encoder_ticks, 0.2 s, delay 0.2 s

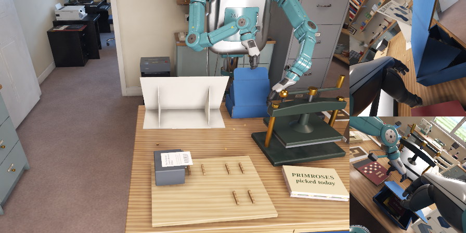R joints 38 11 -53 112 21 -97 56, 400 9 252, -18 14 -97, 97 16 -15, 8, tips 15 35 124, 21 59 125, 4 59 125. L joints 54 20 -70 52 87 -47 -52, 530 115 97, -1 3 -100, -38 92 3, 79, tips 15 0 124, 21 -94 125, 4 -94 126. Torso joints 448. Base. Camera 1692 -473 755, -85 4 -53, 5 100 -1
2479,2176,1442,3323,2284,941,2687,8,15,35,124,21,59,125,4,59,125,2660,2281,1257,2641,3034,1514,1452,79,15,0,124,21,-94,125,4,-94,126,448,0,0,2048

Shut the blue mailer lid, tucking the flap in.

2344,2270,1310,3445,2024,1092,2756,8,15,35,124,21,59,125,4,58,125,2632,2236,1262,2579,3034,1545,1410,79,15,0,124,21,-94,125,4,-95,125,448,0,0,2048
